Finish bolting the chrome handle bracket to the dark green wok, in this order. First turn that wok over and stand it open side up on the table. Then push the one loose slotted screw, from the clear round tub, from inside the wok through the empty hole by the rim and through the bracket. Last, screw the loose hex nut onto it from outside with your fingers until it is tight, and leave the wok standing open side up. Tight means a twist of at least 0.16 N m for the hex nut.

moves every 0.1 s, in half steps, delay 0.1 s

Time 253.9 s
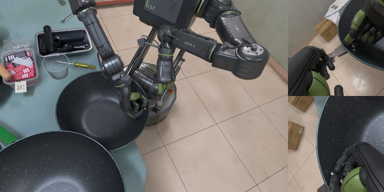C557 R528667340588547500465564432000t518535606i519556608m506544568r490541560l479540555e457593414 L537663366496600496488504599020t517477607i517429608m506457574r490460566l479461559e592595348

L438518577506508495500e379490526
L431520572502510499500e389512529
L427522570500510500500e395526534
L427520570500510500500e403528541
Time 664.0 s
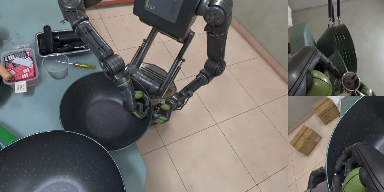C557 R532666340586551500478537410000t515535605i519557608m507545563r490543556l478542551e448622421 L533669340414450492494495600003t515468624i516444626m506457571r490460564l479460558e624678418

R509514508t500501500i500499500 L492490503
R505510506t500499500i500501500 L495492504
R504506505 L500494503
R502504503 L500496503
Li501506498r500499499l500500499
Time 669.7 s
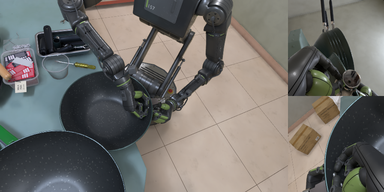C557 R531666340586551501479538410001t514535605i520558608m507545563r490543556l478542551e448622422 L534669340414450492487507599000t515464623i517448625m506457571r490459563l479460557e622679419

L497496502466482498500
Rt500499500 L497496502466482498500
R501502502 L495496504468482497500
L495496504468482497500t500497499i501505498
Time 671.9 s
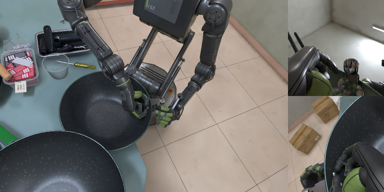C557 R531667340586551501479538410002t515535605i519558608m507545563r490543556l478542551e448622422 L537670341412452498468555577015t515474624i515431625m506457572r491459565l479460558e612682413

hold
Rt501501500i500501500m500499503r500499502l500499502
Rt502500501m500500506r500499504l501498503
Rm500499506
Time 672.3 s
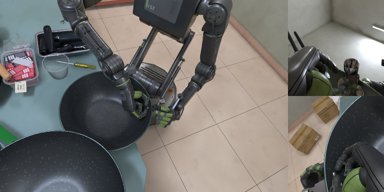C557 R531667340586551501479538410001t515535605i519559608m507544565r490542557l478541552e448622422 L536670340412452498468555577017t515475624i515431626m506457574r491460566l478461559e612681412

Rr500500503l501499502
Rr500500502l500500502 Lt500502500i500498500
Lt499509501i499489501
Rr500499501 Lt499522502i499477501
Lt500530499i500473499
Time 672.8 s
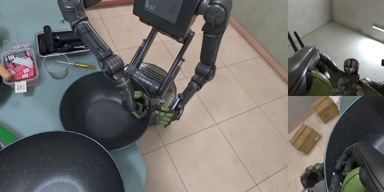C557 R531667340586551501479538410001t517535605i519559608m507543569r490541561l478540555e448622422 L536670340412452498468555577021t515478625i515427626m506457574r491460566l478461559e612681412

Lt501527497i501476496
Li501486497
hold
hold
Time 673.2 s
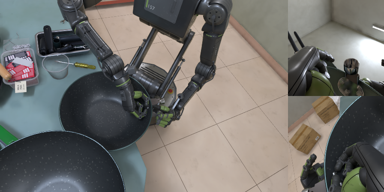C557 R531667340586551501479538410001t517535605i519559608m507543569r490540562l478540556e448622422 L536670340412452498468555577069t515510624i515396624m506457574r491460566l478461559e612681412

hold
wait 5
L501498502502502499500t500489502i500506502
L501498502503502500500t500484501i500512502
L500498503503502500500t500486499i500511501
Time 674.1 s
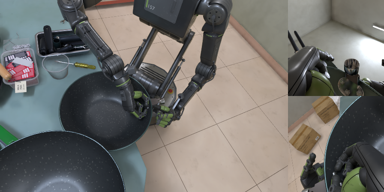C557 R531667340586551501479538410001t517535605i519559608m507543569r490540562l478540556e448622422 L537670340412452498469555578059t515502625i515401626m506457574r491460566l478461559e612681412

L500496503504504499500t500490494i500511496
L500496503504504499500t500490488i500510491
Rt500500501m500500502r500500502l500500501 L500498503503502500500t501490485i501513483
Ri499500500 L500498500503502500500t501489488i501511486
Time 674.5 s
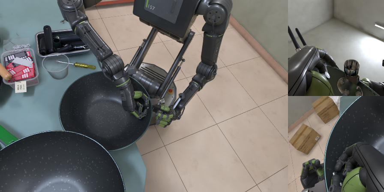C557 R531667340586551501479538410001t517535605i519559608m507543570r490540562l478540556e448622422 L537670341412453499471552580038t516489616i515415619m506457574r491460566l478461559e613681413

Rl501500501 L500498500503504500500t501488493i501510492
L500498503503504500500t501489497i501510498e501502504
Rl501499501e500494497 L500498503504502499500t501489499i501512500e500502507
L501496502504502499500i501511500
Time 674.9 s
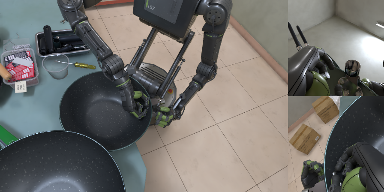C557 R531667340586551501479538410001t517535606i518559608m507543571r490540564l479540557e448622422 L536671341412452500472550582017t517475606i517430608m506457574r491460566l478461559e613681413

L501496502t500496500i500505500
Rt501499500 L500498503503504500500t500498500
L498498501504504499500t500501498i501506497m500500499r499500499l500500499
Lt500501500i500502500m500500501r499500500l501500500
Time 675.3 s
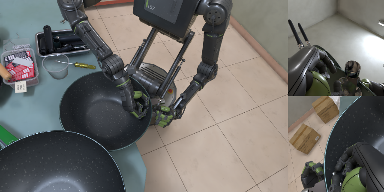C557 R531667340586551501479538410001t517535606i518559608m507543571r490540564l479539558e447622422 L537670340412453500475548584007t517469606i518437608m506457574r491460566l478461559e614681413

L500498503503502500500t500499499i500503499m500500501
Rt500500501 L500498503503504500500t501489496i502509496m500500498r500499498l500499499
L498496501504504499500t500498499i500502499m500499500r500499500l500499500
L496496501t500501502i499496502r500500501l500500501
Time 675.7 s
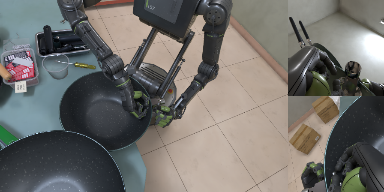C557 R531667340586551501479538410001t517535606i518559608m507543571r490540564l479539558e447622422 L536670340412453501477546586000t518464604i519445605m506457573r490460565l479461559e615681413

L494496502503502500500m500500502
L491496502503504500500
L491494502504504499500i500499500
L490494500
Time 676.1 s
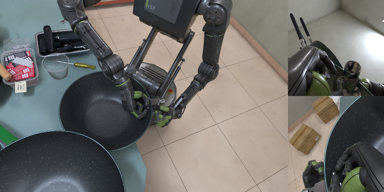C557 R531667340586551501479538410001t517535606i518559608m507543571r490540564l479539558e447622422 L535670340412453502479544587005t518467606i518439608m506457574r490460566l479461560e615681413

Rt500499500 L490494500503502500500
L488494501503504500500
L488494501503504500500
L490494500504502499500
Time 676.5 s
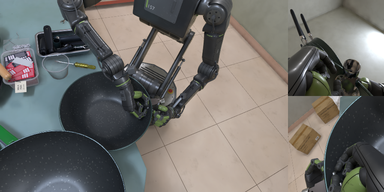C557 R531667340586551501479538410001t517535606i518559608m507543571r490540564l479539558e447622422 L533669340412453503481541589005t518467607i518439608m506457575r490460566l479461560e615681412

L491494502504502499500
L492494503
Rt499499501 L493496500
hold
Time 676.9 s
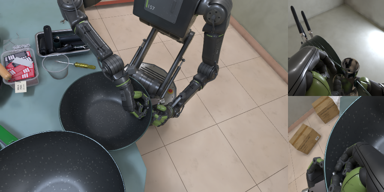C557 R531667340586551501479538410001t517535606i518559608m507543571r490540564l479539558e447622422 L531668340412453503482539590005t518467607i518439608m506457575r490460566l479461560e614681412

L497498502
hold
Rt500499501
hold
hold
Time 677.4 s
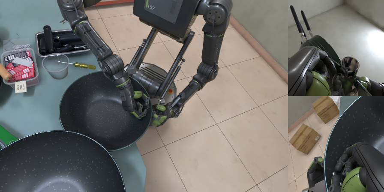C557 R531667340586551501479538410001t517535606i518559608m507543571r490540564l479539558e447621422 L530668340412453503482539590005t518467607i518439608m506457575r490460566l479461560e614681412

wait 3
L497494500t500498499i500502499
L496492501t501494497i501505498m500500498r500500498l500500498
Lt500497499i500502499m500500499r500500499l500500499
Lt500494498i501505498m500500497r500499498l501500498
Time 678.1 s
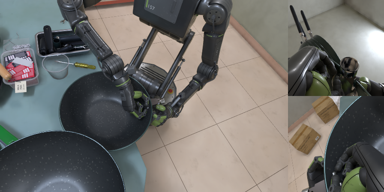C557 R531667340586551501479538410001t517535606i518559608m507543571r490540564l479539558e447622422 L530668340412453503482539590000t518464605i519442606m506457573r490460565l478461559e614681412

Lt499503502i499498502m500500501r500500501l501500501
Rt500499500
hold
L498498501
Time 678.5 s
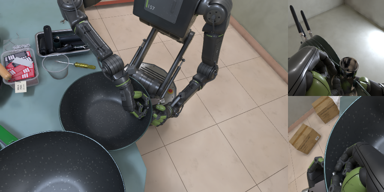C557 R531667340586551501479538410001t517535606i518559608m507543571r490540564l479539558e447622422 L530668340412453502482539590001t517465606i518440608m506457574r490460566l479461559e614681412

hold
Lt500495500i500505500
R501498502 L498496501i501505500
R501500502 Li501506500
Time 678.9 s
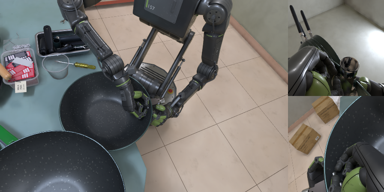C557 R531667340586551501479538410002t517534606i518559608m507543571r490540564l479539558e447622422 L530668340412453503482539590000t517464607i518442608m506457574r490460566l479461560e614681412

R502500503 L496496501t500501499i500501499
R505500504t500500501 L494494502t501498497i501503497m500500499r500500499l500500499
Rt500500501 Lt501495496i501505496m500500497r500500497l500500497
L495496504l501500497
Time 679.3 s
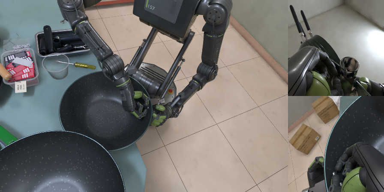C557 R531667340586551501479538410001t517535605i518559608m507543571r490540564l479539558e448622422 L529668339412453502482539590000t517465606i519444607m506457573r490460565l479461559e614681412

Lm500500497r500500497
Lm500500497r500500497l501499497
Lm500500497
Lm500500497r500500497l500500498
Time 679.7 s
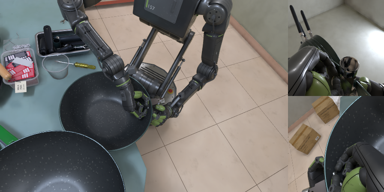C557 R531667340586551501479538410001t517535605i518559608m507543571r490540564l479539558e448622422 L529668339412453502482539590000t517465606i519444607m506457569r490460561l479460555e614681412

Lm500500497r500499497l500500498
hold
Rt501499501i501495500m500500503r500500502l500500502 Lm500500497r500499498l500499498
R505504504
R508504504i501495500 Lm500499498r500499498
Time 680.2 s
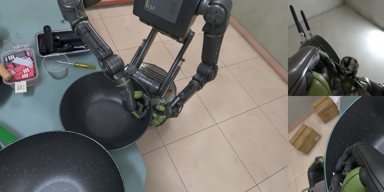C557 R531667340586551501479538410001t517535605i518558608m507543572r490540564l479539558e448622422 L529668339412453502482539590000t517465606i519444607m507457565r490459558l479460553e614681412

Rt501503499i500497498
Rt501510496i501492495m500500498r500500498l500500498 Li501505498m500499499l500499499
Rt502516492i503487491m500500497r500500497l501500497 Lr499499499
Rt502517491i503485490m500500497
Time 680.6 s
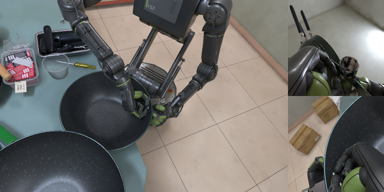C557 R531667340586551501478538410000t517535605i519556608m507543573r490540565l478539558e448622422 L529668340412453502482539590000t518465606i519444607m507455563r490458556l478459551e614681412

Rt503517491m500500497r500500497l501501497 Lt501491496i501508497r500499500
Rm500500497r500500497 L492494503t502485492i502513493m500500501r500500501l501500501
Rt502517491i503484490m500500497l500500498 L490494503m500500502r500500502
Rm500500497r500500497l500500498 L487492502t502484491i503514492l500501502
L487490502i502515492
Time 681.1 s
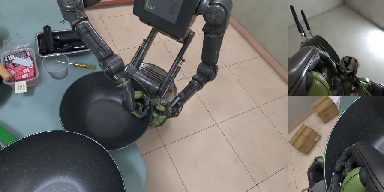C557 R531667340586551501478538410000t517535606i519556608m507543568r490540560l479540554e448622422 L529668339412453502482539590000t518464606i520444607m507455564r490458557l479459552e614681412

R509504506m500500497r500501497l500501498 Lt502483490i503515491
Li503516491
Lt503482489i504516490
Rm500501498r500501499l500501499
L490490503494500499500t503481488i504517489l501499499
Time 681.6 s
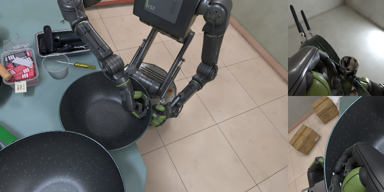C557 R531667340586551500478538410000t517535606i519556608m507543565r490541557l478541552e447622422 L529668339412453502482539590000t518464606i519444607m507455565r490458558l478459553e613681412

L490490503483494498500
Rm500501499r499501499 L490490503475490496500t503480487i504518488m500500499r500500499
L490490503482494499500
Lt502478486i504519487
